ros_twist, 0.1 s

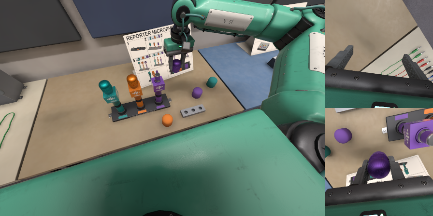R 509 -210 224, 0 -1 -100, 1 100 -1, 43. L 448 459 297, -1 0 -100, -60 80 1, 110. Base. Camera 119 -19 566, 48 -15 -86, -30 -95 0

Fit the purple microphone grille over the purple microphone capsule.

right_twist: {linear: {x: -0.054, y: 0.163, z: 0.146}, angular: {x: 0.00, y: 0.00, z: 1.05}}
right_gripper: {position: 0.033}
left_twist: {linear: {x: 0.000, y: 0.000, z: 0.000}, angular: {x: 0.00, y: 0.00, z: 0.00}}
left_gripper: {position: 0.110}
cmd_vel: {linear: {x: 0.000, y: 0.000}, angular: {z: 0.00}}
